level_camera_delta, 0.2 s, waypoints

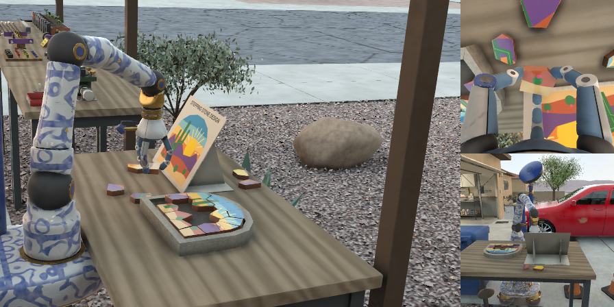R -201 626 1835, 0 100 0, 27 0 96, 50, tips 0 -33 146, 29 17 146, -29 16 146. Base. Camera 709, 2 30 95, 100 -6 0

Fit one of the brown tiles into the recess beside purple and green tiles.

R503499490500520500485t500517494i478487490m522490491 B500500500
